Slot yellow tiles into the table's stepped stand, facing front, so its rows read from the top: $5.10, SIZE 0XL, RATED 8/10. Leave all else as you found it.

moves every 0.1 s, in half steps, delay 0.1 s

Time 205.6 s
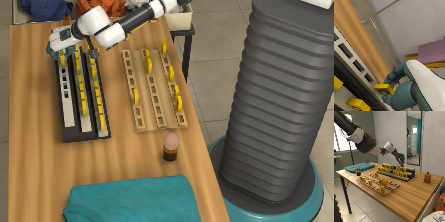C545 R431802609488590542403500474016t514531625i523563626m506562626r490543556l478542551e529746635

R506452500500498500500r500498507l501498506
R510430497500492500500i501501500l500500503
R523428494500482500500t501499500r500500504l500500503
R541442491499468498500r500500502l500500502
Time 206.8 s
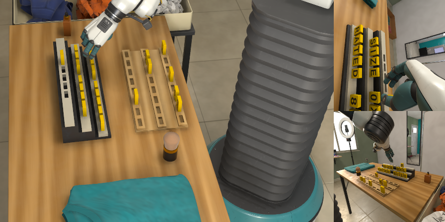C545 R460792601461591517460501408021t515529624i524565625m506565625r490540566l478540559e529731681

R591524475499420496500
R575520479497432497500
R565516481499438496500
R562516484501442498500
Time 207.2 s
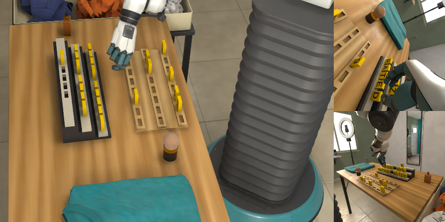C545 R477797596460591497510501401021t515529624i524565625m506565625r490540566l479539560e527721686

R563516482499442498500
R565516481499440498500
R567516479501438498500
R580520475503426497500
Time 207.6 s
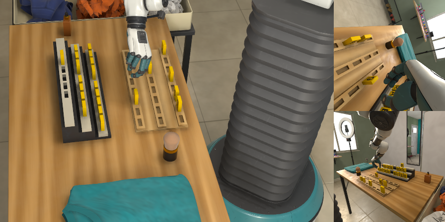C545 R491801592466592481550501414021t515529624i524565625m506565625r490540566l479539560e526722685

R593524470501414498500
R601526466501408498500
R600526464503406497500
R592526466505414497500
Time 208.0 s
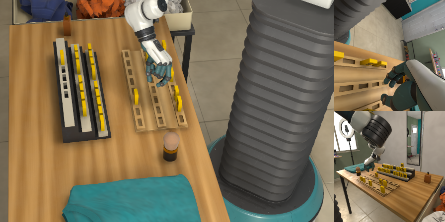C545 R512806586484592465592501461021t515529624i524565625m506565625r490540566l479539560e534740675

R579522469504426499500
R557516479504448499500
R532508488504470499500
R513502495502488499500
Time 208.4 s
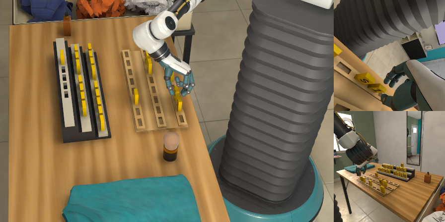C545 R529811580505593464599500513021t515529624i524565625m506565625r490540566l479539560e546758655

hold
hold
R502498499
hold
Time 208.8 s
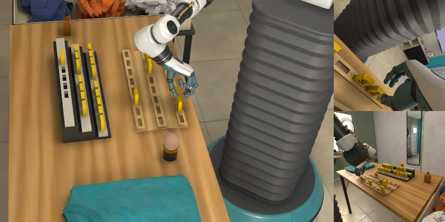C545 R530812579507593465598500519021t515529624i524565625m506565625r490540566l479539560e548759652

hold
hold
R501500498
hold
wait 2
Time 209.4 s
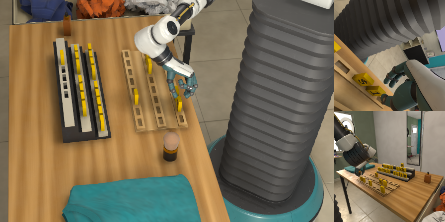C545 R530812579507593465598500519021t515529624i524565625m506565625r490540566l479539560e548759652

R499508498501500502500
R499518496t500505500i500495500m500495500
R499522496
R499522498t500505500i500494500m500495500
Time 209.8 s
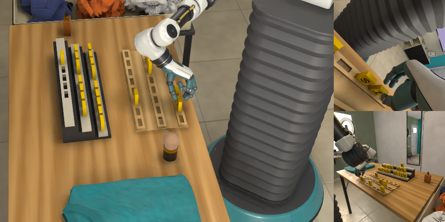C545 R530815579506593465598500519016t515531625i524562626m506563625r490540566l479539560e549760651

R502518499t500505500i500494500m500495500
R502512499t500504500i500494500m500495500
Rt499500500i500499500m500495500
Rt500504499i499497499m500499500
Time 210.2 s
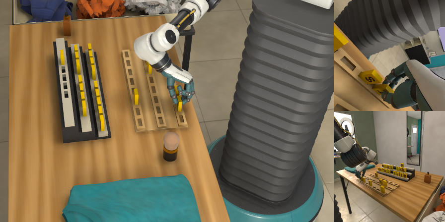C545 R530819579506593465598500519008t515534625i525557626m506558626r490540566l479539560e550761649

Rt501510497i499496498m500498498r500501498l500500499
Rt502515495i498493497m499497497r500500497l500500497
R502496499t502515495m499495497l501500497
R502490499i498492497m499494497r500500497
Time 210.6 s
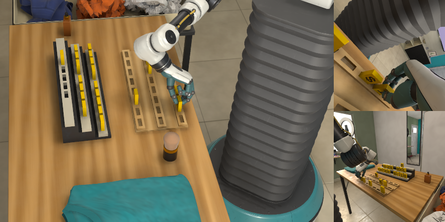C545 R530819579506593465598500519007t515536624i524557626m506558625r490540564l479539558e550761649

R502482499r500500497l501501497
R502470499r500500497
R498460501500504500500r500500497l500500498
R486462504500514500500r500500497l500500498
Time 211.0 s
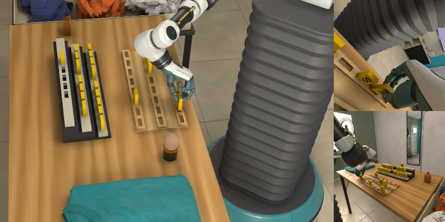C545 R530814579506593465598501518006t515536624i524557626m506558625r491540561l480540555e550760650

R471472508500528500500
R447474512500552500500
R426470517500574500500r499501498l500501498
R408462522500590500500
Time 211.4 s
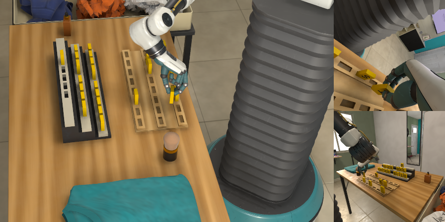C545 R523809580499594465600501498006t515536624i524557626m506558625r491540559l479540553e542754659

R402460521498598501500
R406462520498594501500
R413464516498586501500m500494498r500502499l500501499
R417466513499582502500
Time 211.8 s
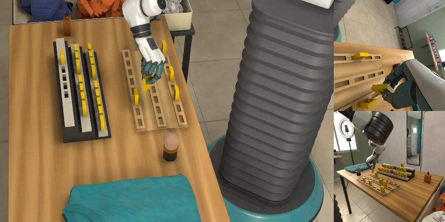C545 R503802585478594474578501437006t515536624i524557625m506558625r490540557l479541551e530735678

R422470512499576502500
R426470511499572502500
R422468512499574502500
R421468514499578502500
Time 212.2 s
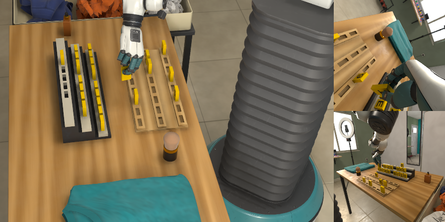C545 R484795589466594491526501404006t515536624i524557625m506558625r490542556l478542551e526725683

R417468513499580502500
R409468515501584502500
R397464516501594502500
R397464518501596502500
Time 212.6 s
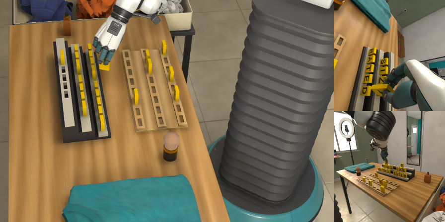C545 R468790592466594508476500403006t515536624i524557625m506558625r490542556l478542550e528730680

R401466517501592502500
R409484517502582501500
R415510516502578501500
R429536514502568501500
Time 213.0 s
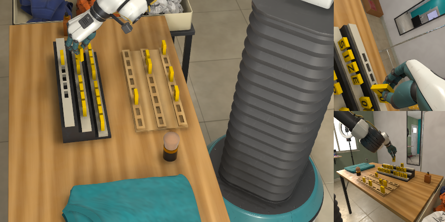C545 R447784596478594527423500436006t515536624i524557625m506558625r490542556l478542550e529743660

R445552510502556501500
R457552509503544503500
R474538505502528501500
R490520503502514501500
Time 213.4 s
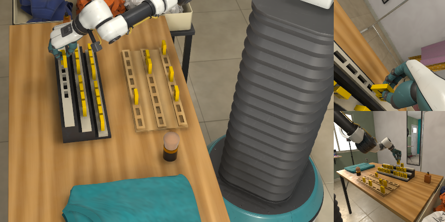C545 R434794599491594534404500473006t515536624i524557625m506558625r490542556l478542550e529746635

hold
R504500501
hold
hold
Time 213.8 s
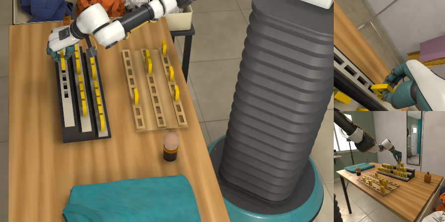C545 R433797599493593535402500479006t515536624i524557625m506558625r490542556l478542550e529745630

hold
hold
hold
R504494501
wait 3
R503498503501502502500
R503504503499504502500
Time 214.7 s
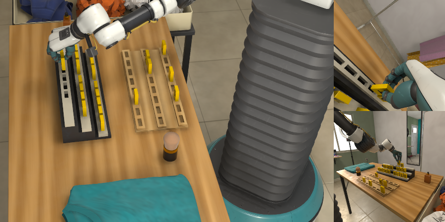C545 R433797599493593535402500479006t515536624i524557625m506558625r490542556l478542550e529745630

R505506503499504502500
R504504501
R502504501
R502506499
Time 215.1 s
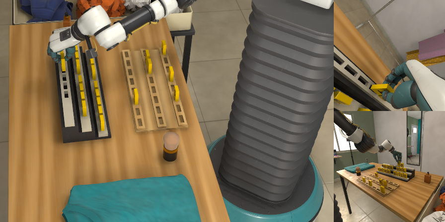C545 R433798600492593535402499482006t515536624i524557625m506558625r490542556l478542550e529746630

R502506499
R504506499
R504506501
R504506501
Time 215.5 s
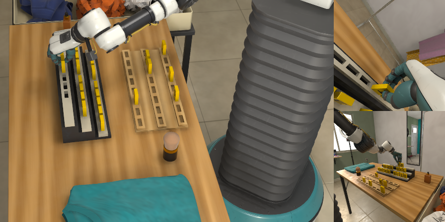C545 R433801600492593535402499482006t515536624i524557625m506558625r490542556l478542550e529746629

R502504501t501513496i499493498m500493497r500501500
hold
hold
Rt501512496
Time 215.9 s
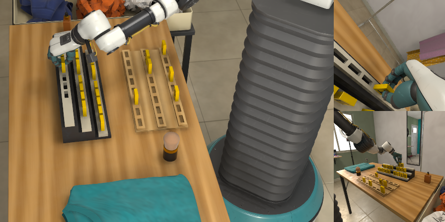C545 R433802600492593535402499482006t515536624i524557626m506557625r490543556l478542550e530746628

R504496501t500506498i499497499m500497499
Rt500499500i500501500m500501500
Rt500498500i500503500m500503500
Rt500496500i500505500m500505500
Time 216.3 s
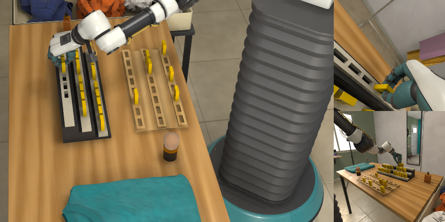C545 R433802600492593535402499482008t515535625i524557626m507558625r490543556l478542550e530746628

Rt500495500i500506500m500505500r500498502l500499502
R502494499t500497500i500504500m500503500r500498504l500498505
R502486499r500497504l500499504
R504474501t500499500i500502500m500502500r500499506l501499506
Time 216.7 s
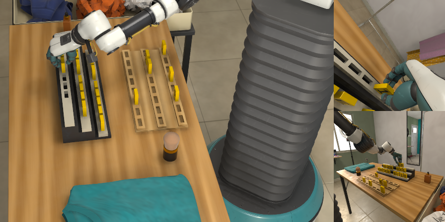C545 R433802600492593535402499482018t515530625i524563626m507563625r490541558l478541552e530746628

R506456500500496500500
R510442499498486499500i500501500r500500504l501499504
R518450497495464495500
R530472496492442492500r500500502
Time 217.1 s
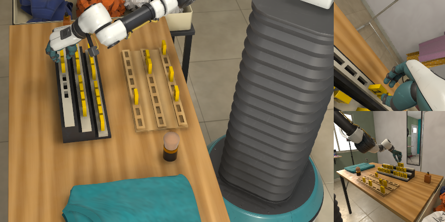C545 R434795599491594534403499477021t515529625i524565626m507565625r490540564l479539558e529746633

R541498500491428488500
R548514502489420482500
R554522509491418480500
R554520517491424480500
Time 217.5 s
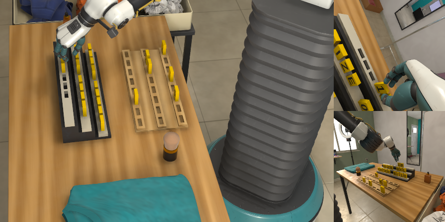C545 R441794599485596523424504435021t515529625i524565626m507565625r490540566l479539559e527743655

R555518523493428479500
R559516528494428479500
R563516535496428478500
R566516541498428476500
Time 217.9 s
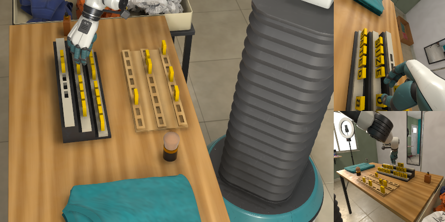C545 R452798603491599512469509405021t515529625i524565626m507565625r490540566l479539559e523731670

R577516550498422476500
R588516560500412475500
R599518570502406475500
R606518574504404476500
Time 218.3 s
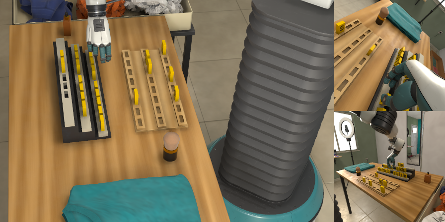C545 R466802611500600509518509402021t515529625i524565626m507565625r490540566l479539559e520724673

R609518579507404478500
R612518583508404482500
R610518583509408485500
R610516583510410489500
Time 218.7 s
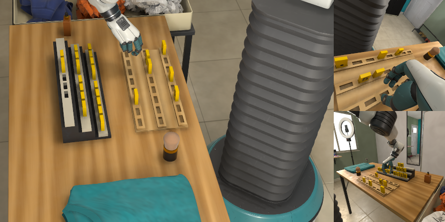C545 R490807629507598516583503444021t515529625i524565626m507565625r490540566l479539559e522726676

R605514578511414493500
R597512572509420496500
R574508555506440498500
R543504532504466499500
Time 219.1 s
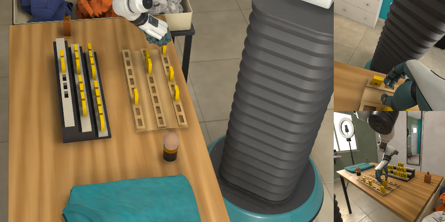C545 R511810646499597524600500502021t515529625i524565626m507565625r490540566l479539559e527724685

R518500514502486499500
R507500502502494499500
hold
hold
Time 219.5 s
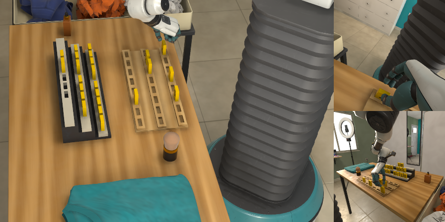C545 R517811651495597525598500519021t515529625i524565626m507565625r490540566l479539559e529724688

hold
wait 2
R499498498
hold
hold
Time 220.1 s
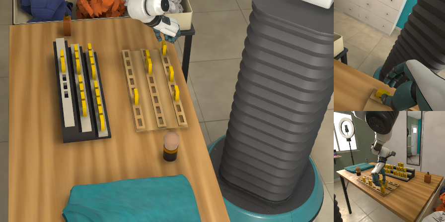C545 R517811651495597526598500519021t515529625i524565626m507565625r490540566l479539559e530725688

R501500498
R501508496500502500500
R501516496t500506500i500493500m500495500
R499522498
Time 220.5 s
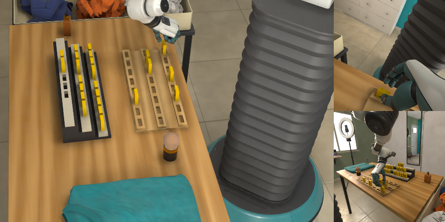C545 R517812650495597525598500518021t515529625i524565626m507565625r490540566l479539559e531727687

R501524498i500493500m500495500
R501518498t500505500i500493500m499495500
R501510498t500505500i500493500m500495500
Rt500500499i499498499m500494500
